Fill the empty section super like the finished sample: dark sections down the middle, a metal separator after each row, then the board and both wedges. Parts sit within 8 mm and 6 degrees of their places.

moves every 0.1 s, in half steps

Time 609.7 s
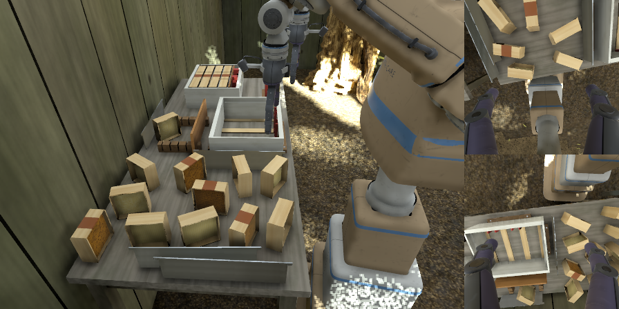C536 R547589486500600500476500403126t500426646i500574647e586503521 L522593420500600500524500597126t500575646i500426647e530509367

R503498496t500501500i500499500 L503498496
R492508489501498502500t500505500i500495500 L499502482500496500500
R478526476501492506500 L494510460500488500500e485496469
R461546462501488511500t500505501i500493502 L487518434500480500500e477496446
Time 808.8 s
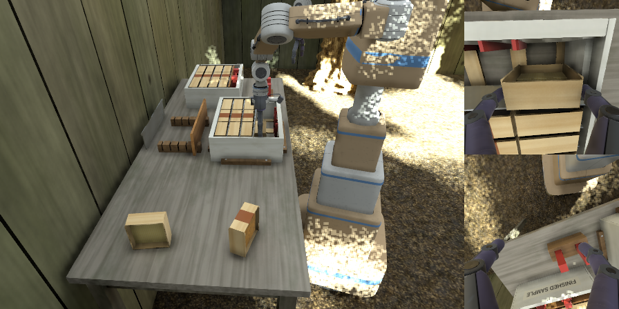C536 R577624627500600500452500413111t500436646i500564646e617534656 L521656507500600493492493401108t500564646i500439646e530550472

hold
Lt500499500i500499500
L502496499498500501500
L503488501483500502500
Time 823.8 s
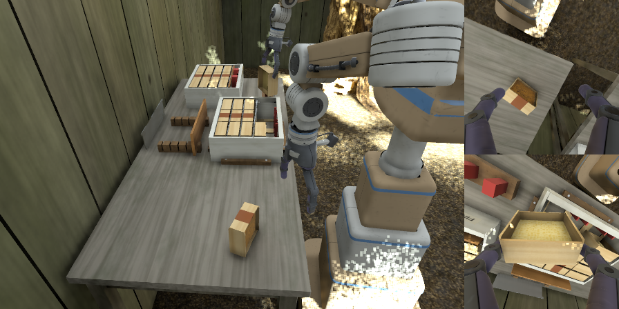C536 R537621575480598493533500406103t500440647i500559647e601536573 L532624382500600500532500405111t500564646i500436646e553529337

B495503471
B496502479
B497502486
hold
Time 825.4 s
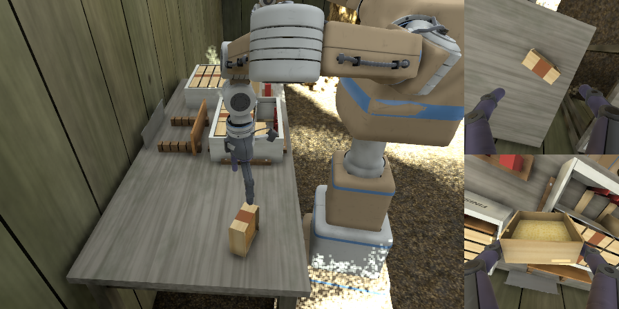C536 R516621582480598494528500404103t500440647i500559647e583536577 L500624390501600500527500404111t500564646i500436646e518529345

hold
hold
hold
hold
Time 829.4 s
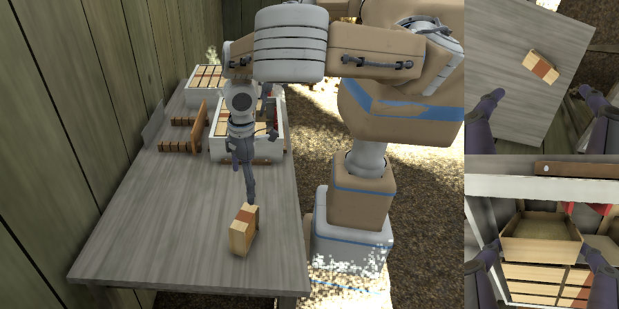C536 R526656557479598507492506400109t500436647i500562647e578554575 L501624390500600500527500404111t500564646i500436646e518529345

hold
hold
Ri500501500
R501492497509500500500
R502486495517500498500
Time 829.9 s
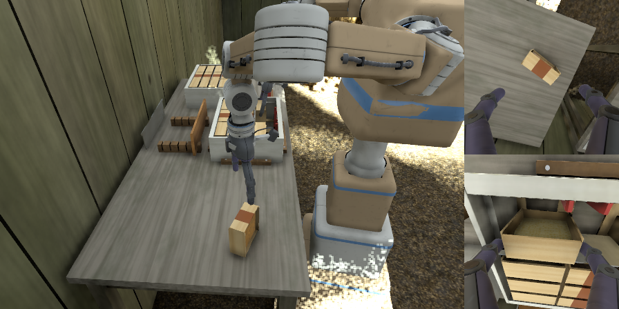C536 R526655557479597511492510401110t500436647i500563647e577554575 L501624390500600500527500404111t500564646i500436646e518529345

R501484493521500497500e458488473
R503486496520500498500
R503490510513500500500
R506498524
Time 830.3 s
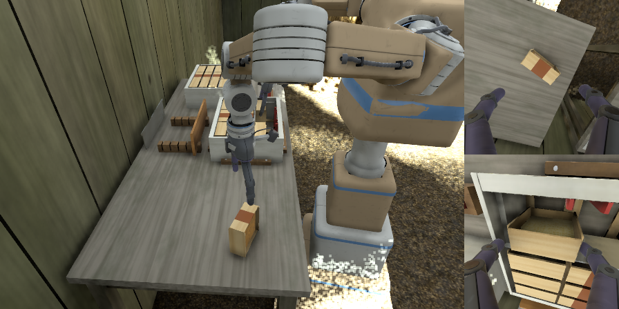C536 R526653557480596522492521402111t500436647i500563647e571552571 L501624390500600500527500404111t500564646i500436646e518529345

R505498522
R504498511
R501496497
R501492486
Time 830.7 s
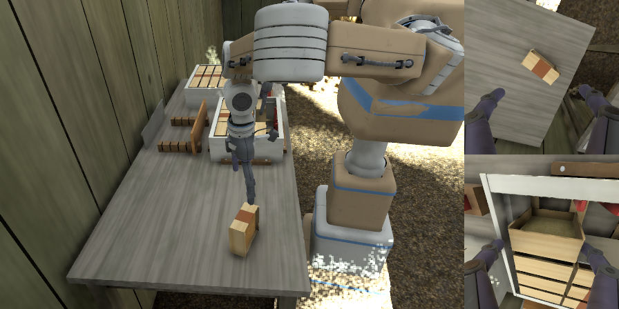C536 R526653559480595522492521403112t500436647i500564647e573552572 L501624390500600500527500404111t500564646i500436646e518529345

R500472488489500501500
R501450497479500503500
R503442501474500503500
R503450501476500502500
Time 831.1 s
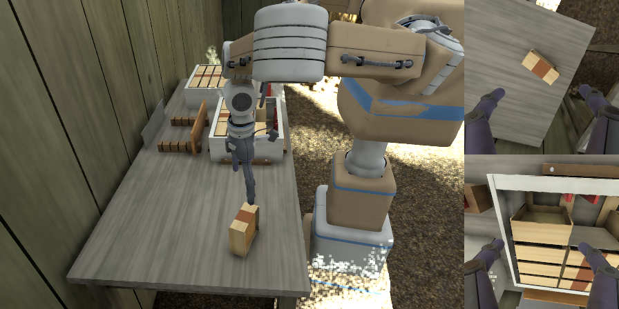C536 R526645558479597511492509401111t500436647i500563647e579548576 L501624390500600500527500404111t500564646i500436646e518529345

R503468501485500501500
hold
R499496498
hold
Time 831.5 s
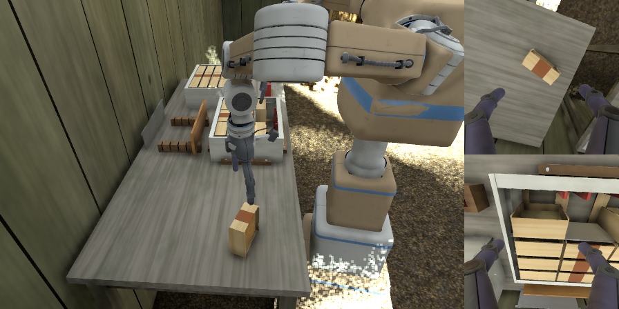C536 R526642558478598504492502400111t500436647i500563647e583547578 L501624390500600500527500404111t500564646i500436646e518529345

R504494495 L504500498500502500500t500505500i500495500
R512484484500498496500 L505510497500514500500
R520470471499494489500 L506520499500526500500
R531456453499490485500 L508526498500534500500
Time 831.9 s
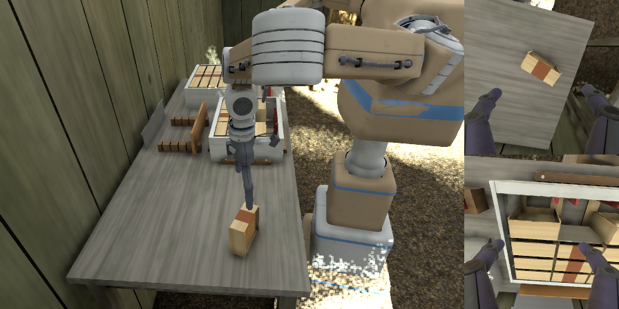C536 R529638554483599503495502400111t500436647i500563647e582545578 L501627390501600500514500401121t500569646i500431646e517530345

R539448442498488480500 L507528496501536502500
R542444439497486479500e467462477 L507530496501536502500
R538446440498488480500e469452476 L508528498500534500500
R533456452498490483500e472454474 L508528498500536500500e493528499
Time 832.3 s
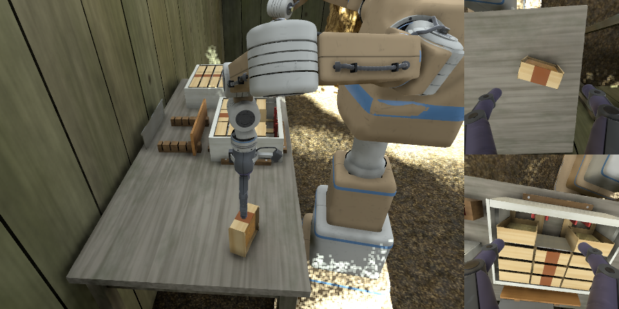C536 R537627542496600501504501400111t500436647i500563647e577537574 L503634389501600500487500401121t500569646i500431646e516534346

R524470469498494488500e481468481 L508528498501534502500
R513482482499496494500e487486489 L508532498501534502500
L508540498500534500500e494534506
L506548499500526500500e495548503
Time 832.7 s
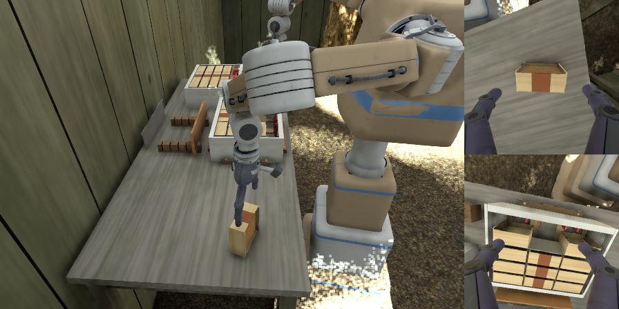C536 R539624539500600500506500400111t500436647i500563647e575532572 L504641389500600500465500406121t500569646i500431646e515540346

L504554500500516500500
L502534499
L502510499501502502500
hold
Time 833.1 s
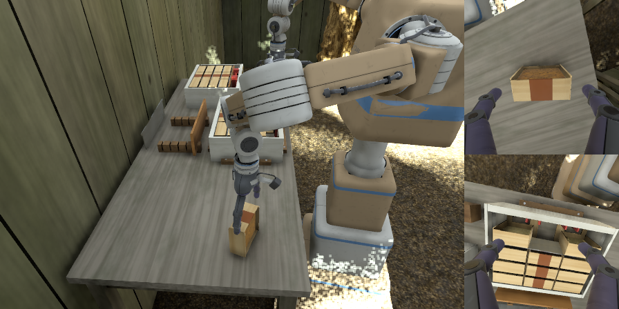C536 R539624539500600500506500400111t500436647i500563647e575533572 L504649389500600500458500409121t500569646i500431646e515547347

hold
hold
hold
L503496501
R503498501
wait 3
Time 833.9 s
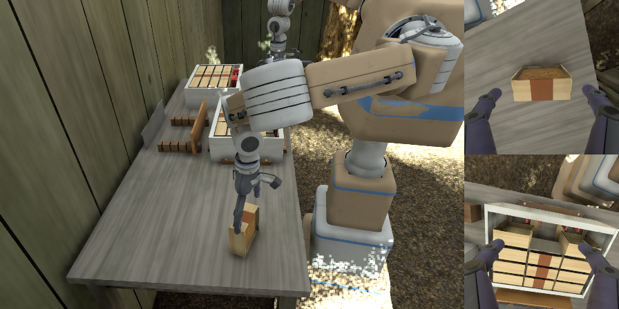C536 R539624539500600500506500400111t500436647i500563647e575533572 L504649389500600500458500409121t500569646i500431646e515547347

L503520501
L503542501498498501500
L502544499
L502534499
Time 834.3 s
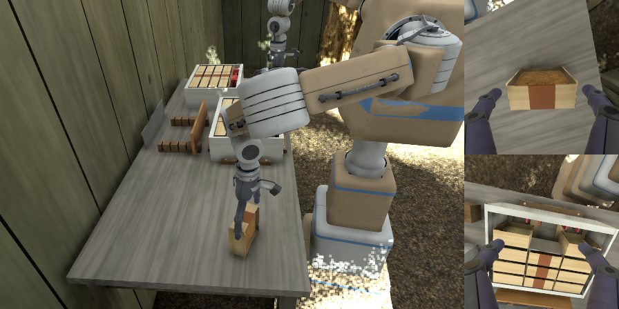C536 R539624539500600500506500400111t500436647i500563647e575533572 L504656389500600499459499409121t500569646i500431646e514551349

R504498498 L502520499
hold
hold
Lt500493500i500507500
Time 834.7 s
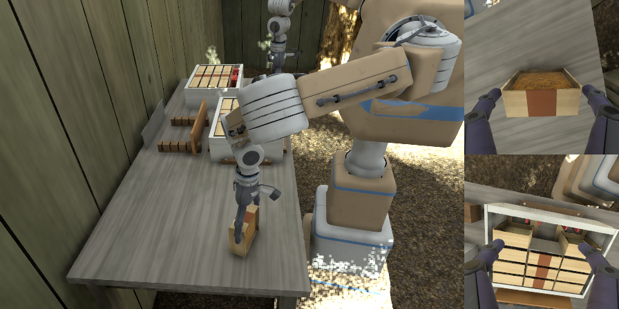C536 R539624539500600500506500400111t500436647i500563647e575533572 L504658389500600499459499409121t500569646i500431646e514553349

Lt500487500i500513500
Li500512500
Lt500492500i500505500
Lt500502501i500506501
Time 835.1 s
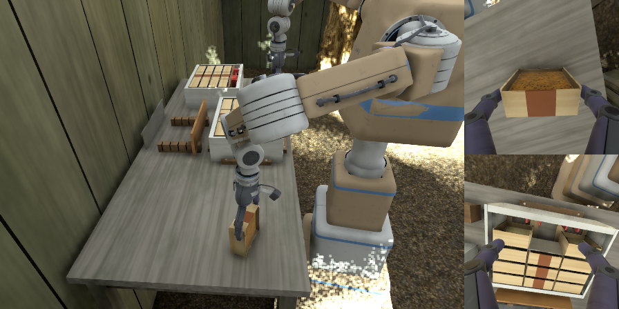C536 R539624539500600500506500400111t500436647i500563647e575533572 L504658389500600499459499409105t500560646i500439646e514553349

Lt500497502i500515502
Lt500491502i500524502
Lt500487502i500521502
L502494499t500483501i500522500
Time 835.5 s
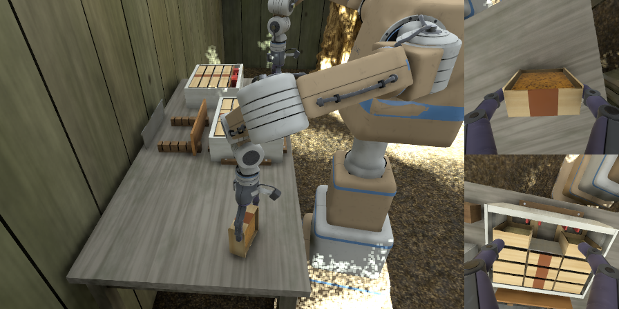C536 R539624539500600500506500400111t500436647i500563647e575533572 L504658389500600499459499409103t500562647i500443647e514553349

L504468498
L503438501i500522500
L503410501t500485501i500524500
L503394501e507430485
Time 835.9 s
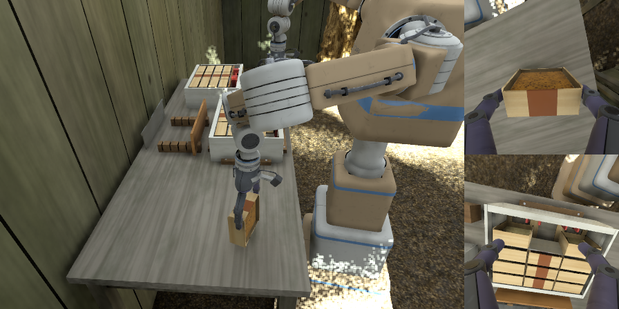C536 R539624539500600500506500400111t500436647i500563647e575533572 L504647389500600500459500409103t500561646i500442647e515546346

L502386499
L502388499
L502410499
L503436501
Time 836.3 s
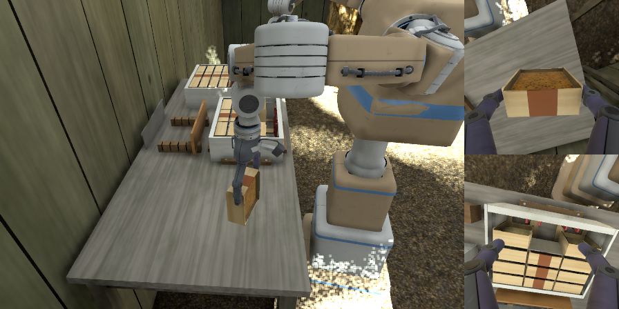C536 R540624539500600500506500400111t500436647i500563647e575533572 L504624389499600500459499409103t500561646i500442647e518533343

L503464501
hold
L502496499
hold
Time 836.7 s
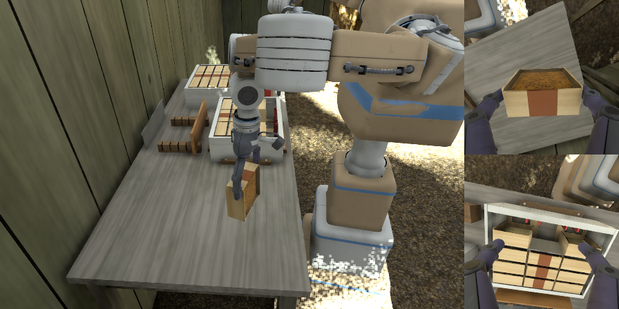C536 R539624539500600500506500400111t500436647i500563647e575533572 L504621389500600500459499409103t500561646i500442647e519530343

hold
B501494497
B502483493
B502472488
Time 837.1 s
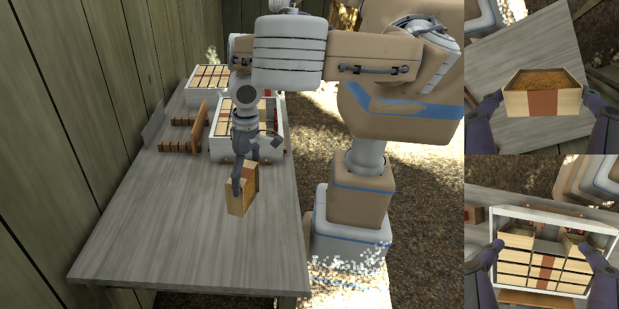C536 R541624543500600501505501400111t500436647i500563647e577533576 L504621394500600500458500409103t500561646i500442647e518530347

B503462483
B504452479
B505443475
B505438473
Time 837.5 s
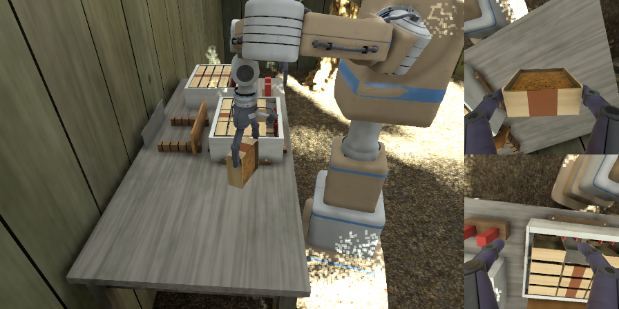C536 R552624570500600500498500400111t500436647i500563647e589533597 L505621424500600499452499412103t500561646i500442647e516530372

B505436472
R503496496 B505433471
B505436471
B505438472
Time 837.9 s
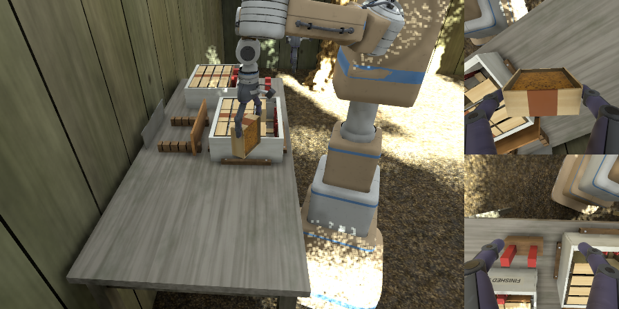C536 R566624598500600500491500400111t500436647i500563647e607533625 L508621455500600500446500416103t500561646i500442647e515530407

B504444475
B504451479
B503461483
B503471487
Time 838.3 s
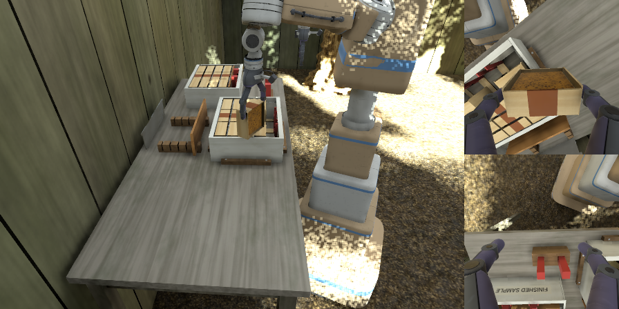C536 R581624623500600500484500401111t500436647i500563647e622532645 L513621485500600499440499420103t500561646i500442647e517531433

B502484493
hold
hold
hold
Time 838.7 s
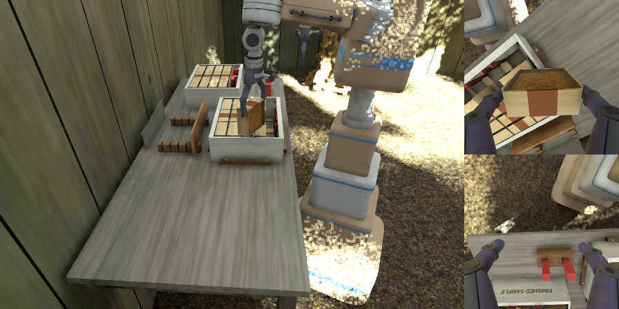C536 R582624624500600500483500401111t500436647i500563647e624532649 L513621487500600500439500421103t500561646i500442647e517531438

hold
L505496504
hold
hold
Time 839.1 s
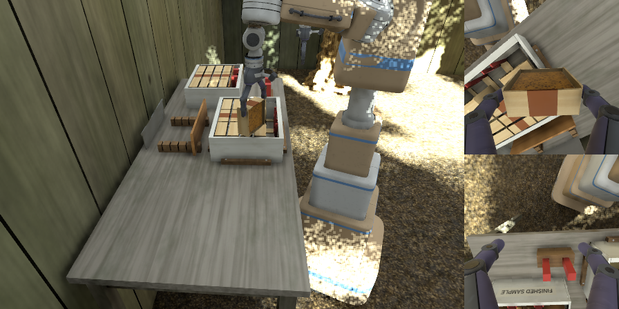C536 R583624625500600500483500401111t500436647i500563647e625533649 L514621488500600499439499421103t500561646i500442647e517531439

hold
L512498523500490500500e496486534
L524498553500480500500e491480559
L533496578501472502500e491488584
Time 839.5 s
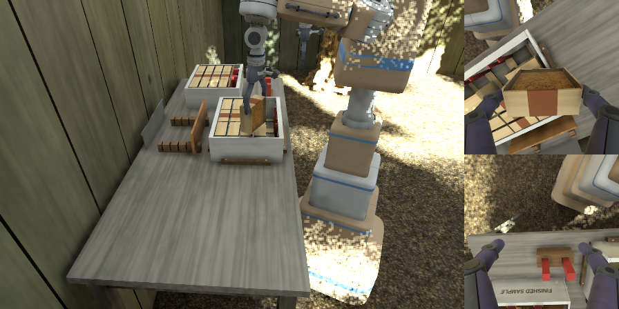C536 R583624624500600500483500401111t500436647i500563647e625533649 L516621493500600499445499416103t500561646i500442647e516528445

L542496593501466502500e493498600
L545496599501462502500e498502606
L545498599502462499500e506502604
L543498600502462499500e513508602
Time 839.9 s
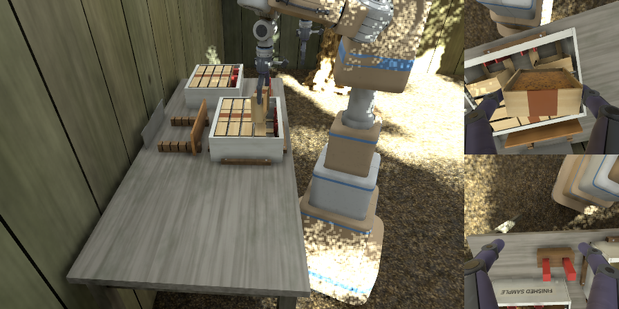C536 R583624625500600500483500401111t500436647i500563647e625533649 L525621516499600499472499404103t500561646i500442647e516528466

L540496594503464501500e519510597
L535496577503470501500e519510576
L526498552503478501500e521498555
L512498523
